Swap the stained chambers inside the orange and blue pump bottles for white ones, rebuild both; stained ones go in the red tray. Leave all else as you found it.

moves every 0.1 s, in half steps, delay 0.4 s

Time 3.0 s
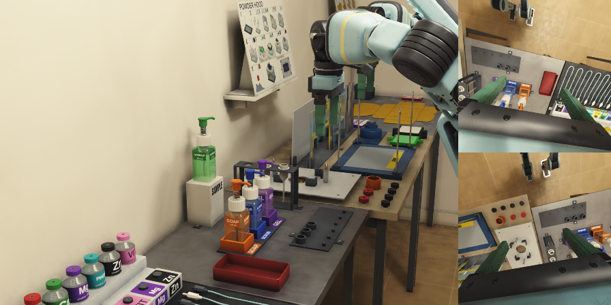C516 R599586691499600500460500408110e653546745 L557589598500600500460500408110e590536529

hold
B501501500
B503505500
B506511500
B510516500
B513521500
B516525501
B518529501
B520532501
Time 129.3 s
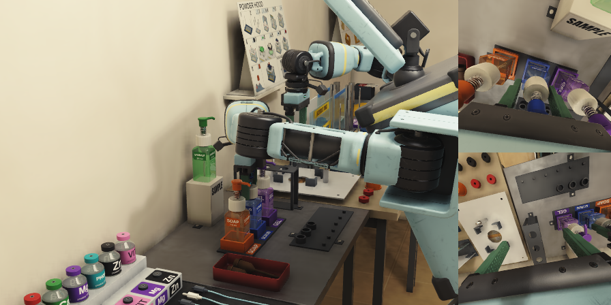C516 R549616695500600500460500408110e620566727 L512649648500600500524500597053e516585572

L500500500500390500500
L502500501500390500500e502490501
L500500500500388500500
L500500500499390497500e503490504
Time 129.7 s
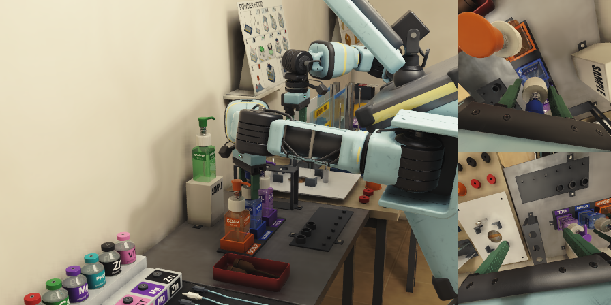C516 R549616695500600500460500408110e620566727 L512649648500600500446500584053e516583572

L500502500499388497500
L500498500500388500500
L500500500500390500500e502488501
L500500500500390500500
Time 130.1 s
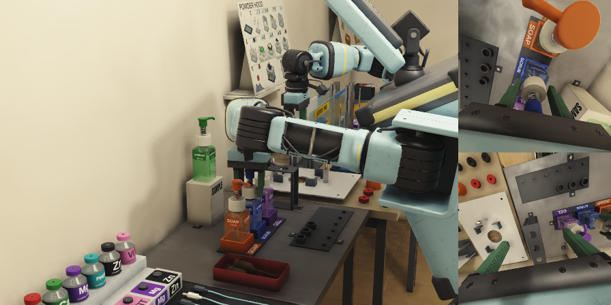C516 R549616695500600500460500408110e620566727 L512649649500600500402500518053e516581572

L500500500499390497500
L500500500499390497500e504488502
L500500500500390500500
L502498501500388500500
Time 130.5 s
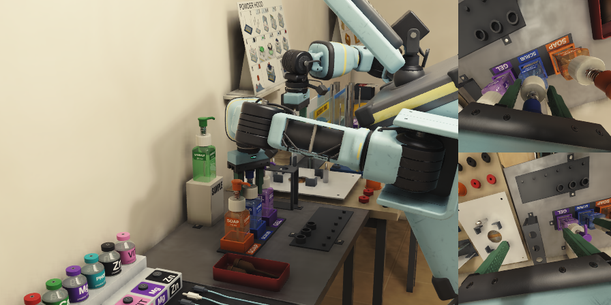C516 R549616695500600500460500408110e620566727 L512649648500600500419500441053e517579572

L500500500501390498500e504484504
L500500500499390497500
L500500500498390499500
L503504499498390499500
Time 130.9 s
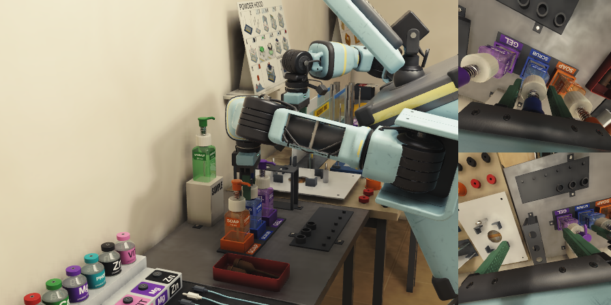C516 R549616695500600500460500408110e620566727 L512649649500600500488500401053e517577573

L500500500500390500500e505482503
L500500500500396500500
L500498500500434500500
L500498500500476500500
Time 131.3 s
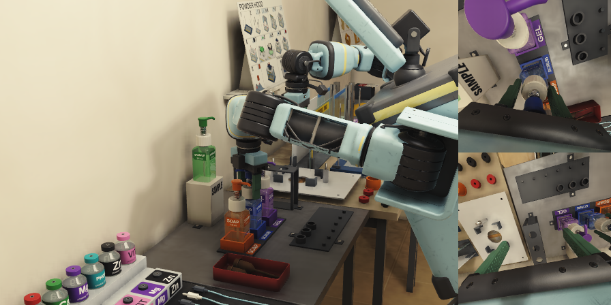C516 R549616695500600500460500408110e620566727 L512649649500600500564500423053e518574574

hold
L500500500500500500483
hold
hold
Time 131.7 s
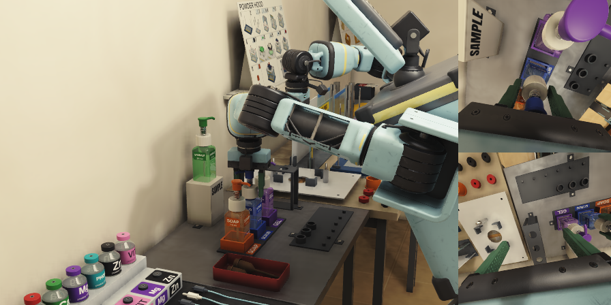C516 R549616695499600500460500408110e620567727 L512648649500600500596500472053e519572575

hold
hold
hold
L500500500500546500500
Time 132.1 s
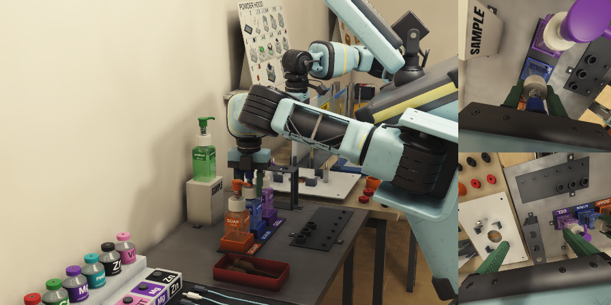C516 R549616695500600500460500408110e620567727 L512649649500600500596500473043e519572575

L498500499500592500500e496510496
L498500499500610500500
L498500499501612503500
L498502499501612503500e496514500
L498502499499612502500
L498502499499614502500e498510499
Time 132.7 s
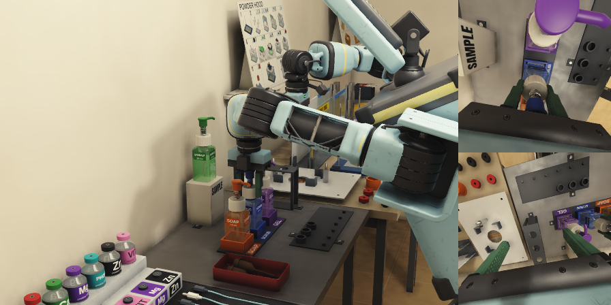C516 R549616695500600500460500408110e620567727 L512649649500600500582500443043e519573574

L498502499501614503500
L499502497501612503500
L499502497499612502500e499506497
L498502499499612502500
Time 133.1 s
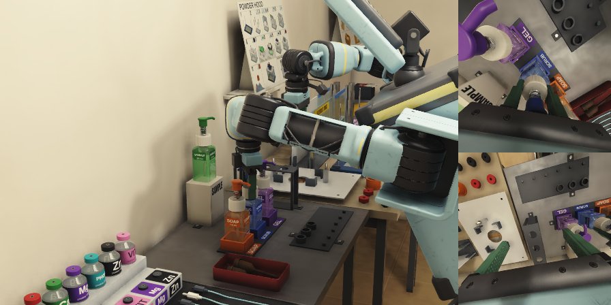C516 R549616695499600500460500408110e620566727 L512649649500600500515500401043e517576573

L498502499499610502500
L501502498499612502500e499508497
L501502498499614502500
L501502498499612502500
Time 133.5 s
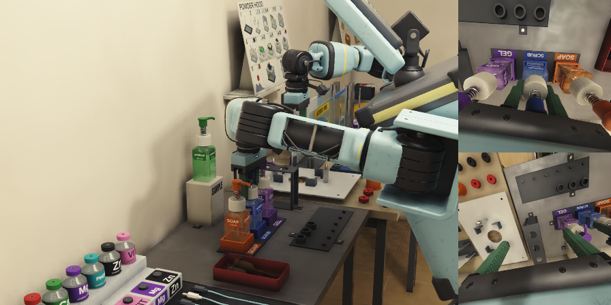C516 R549616695499600500460500408110e620567727 L512649649500600501436501423043e517579572

L499502497499612502500e499506497
L499502497499612502500
L498502499499612502500
L498502499499612502500e501506503
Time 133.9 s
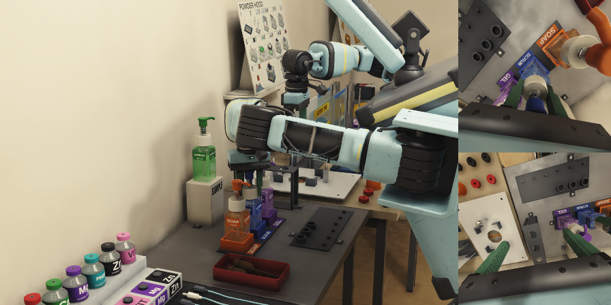C516 R549616695500600500460500408110e620566727 L512649649500600501400500494043e516581572

L499502497499608502500
L499502497499588502500
L498502499499568502500
L498502499499556502500e501498503
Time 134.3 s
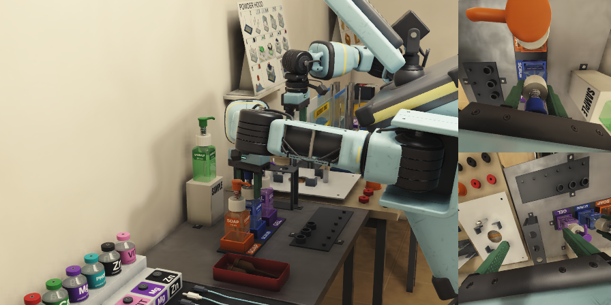C516 R549616695500600500460500408110e620566727 L512649649500600501428500569043e516583572

L498502499499554502500
L498502499499554502500
L498500499499554502500
L498500499499552502500
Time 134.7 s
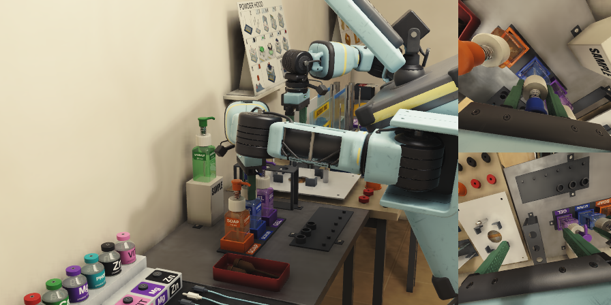C516 R549616695500600500460500408110e620566727 L512649649500600501486499599043e516585572

L498500499499552502500e501498498
L498502499499554502500
L498502499499554502500
L498502499499554502500
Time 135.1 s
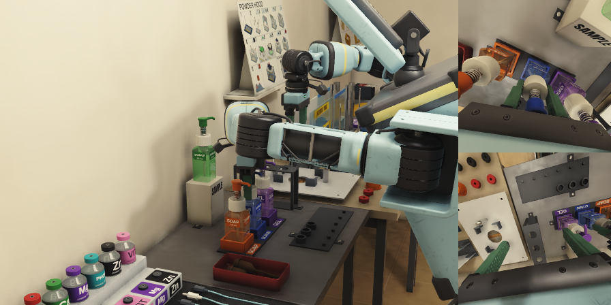C516 R549616695500600500460500408110e620566727 L512649649500600500526500597043e516585572

L498500499499554502500e501496498
L498500499499554502500
L496502498499552502500
L500500500500498500500
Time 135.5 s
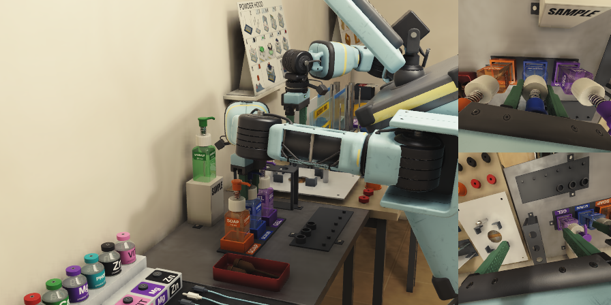C516 R549616695499600500460500408110e620566727 L513649649500600500561500579043e516586572

hold
L500500500500488500504
L500500500
hold
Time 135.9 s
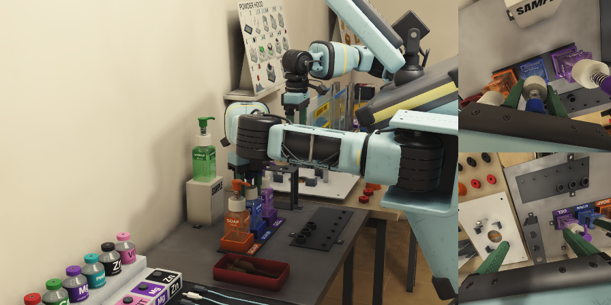C516 R549616695500600500460500408110e620566727 L512649649501600500586499552043e516586572

L500500500500500500517
hold
hold
hold
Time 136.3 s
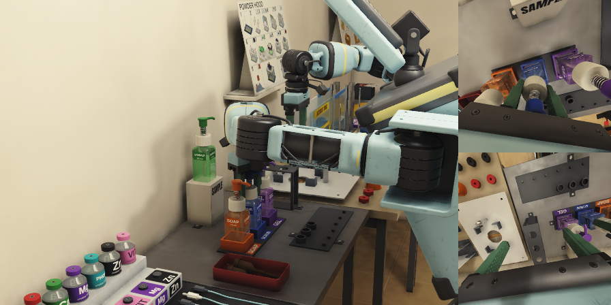C516 R549616695500600500460500408110e620566727 L512649649501600500580499560043e515586571

hold
L500492500
L500480500
L500458500
L500434500e503460499
L501414498e504448500
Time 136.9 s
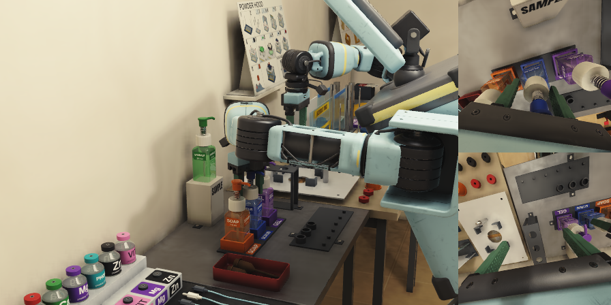C516 R549616695500600500460500408110e620566727 L512649649501600501580499559060e515586571

L501404494500500500509e504448496
L499416470e494454472
L496434440500500500510
L495456415
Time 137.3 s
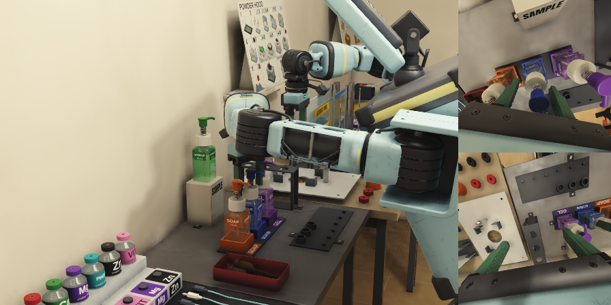C516 R549616695500600500460500408110e620566727 L512641649501600501580499560060e516581571

L497472403498500499510
L496480400e478484404
L498482401500500500510
L497482398
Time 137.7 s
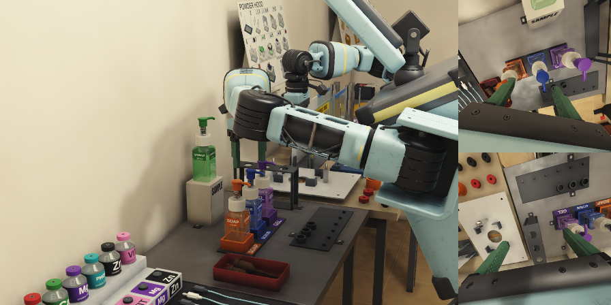C516 R549616695499600500460500408110e620566727 L512623643500600501580499560079e514571565

L498482401498500499508
L496484404e501494407
L497486416498500499503e506494416
L499488435e506500438
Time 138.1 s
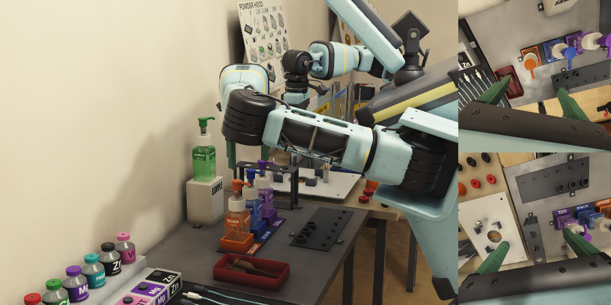C516 R549616695500600500460500408110e620566727 L512618621500600501580500560099e509568544

L499492457e504504460
L499496479e504498479
hold
hold
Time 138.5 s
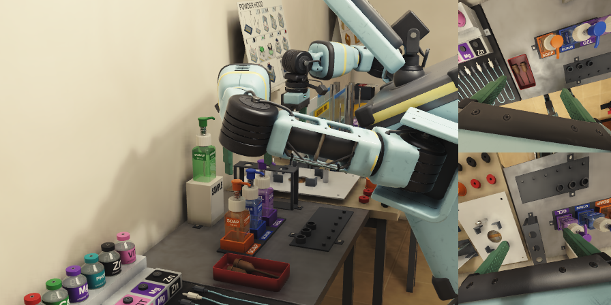C516 R549616695500600500460500408110e620566727 L511614601500600501580500560110e509568524

hold
hold
hold
hold
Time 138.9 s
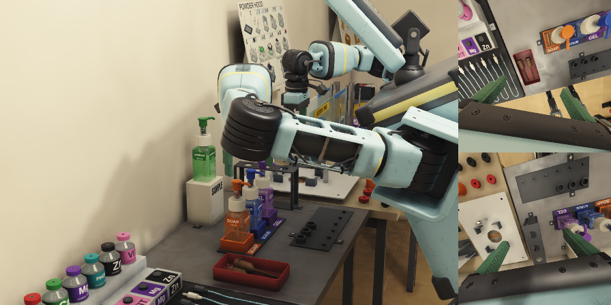C516 R549616695499600500460500408110e620566727 L511613595500600500580500560110e510567518

hold
hold
hold
hold
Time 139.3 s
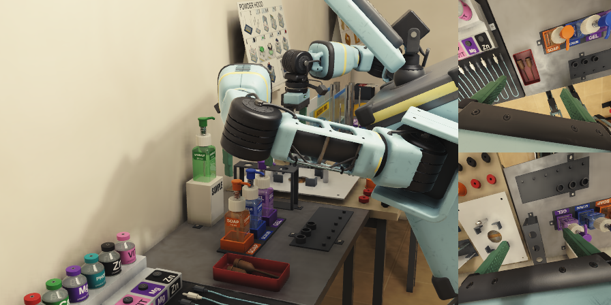C516 R549616695500600500460500408110e620566727 L511613596501600500580500560110e510567519

hold
hold
hold
hold
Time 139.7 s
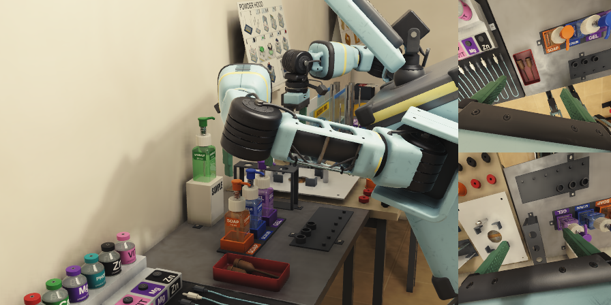C516 R549616695500600500460500408110e620566727 L511613596500600500580500560110e510567519

done
